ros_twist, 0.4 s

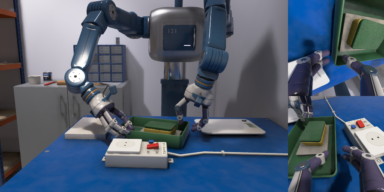R 650 -196 44, 20 74 -64, 97 -26 0, 32, tips 0 -25 145, 12 24 147, -12 24 147. L 575 5 47, -25 -26 -93, -20 -93 31, 32, tips 0 25 145, 12 -24 147, -12 -24 147. Camera 1373 -98 293, -98 -6 -19, -6 100 0

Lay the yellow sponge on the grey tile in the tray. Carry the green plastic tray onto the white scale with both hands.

right_twist: {linear: {x: -0.001, y: 0.000, z: -0.030}, angular: {x: 0.00, y: 0.01, z: 0.01}}
right_gripper: {position: 0.032}
right_thumb: {thumb_x: 0.000, thumb_y: 0.000, thumb_z: 0.000}
right_index: {index_x: 0.000, index_y: 0.000, index_z: 0.000}
right_middle: {middle_x: 0.000, middle_y: 0.000, middle_z: 0.000}
left_twist: {linear: {x: 0.001, y: 0.001, z: -0.032}, angular: {x: 0.00, y: 0.00, z: 0.00}}
left_gripper: {position: 0.032}
left_thumb: {thumb_x: 0.000, thumb_y: 0.000, thumb_z: 0.000}
left_index: {index_x: 0.000, index_y: 0.000, index_z: 0.000}
left_middle: {middle_x: 0.000, middle_y: 0.000, middle_z: 0.000}
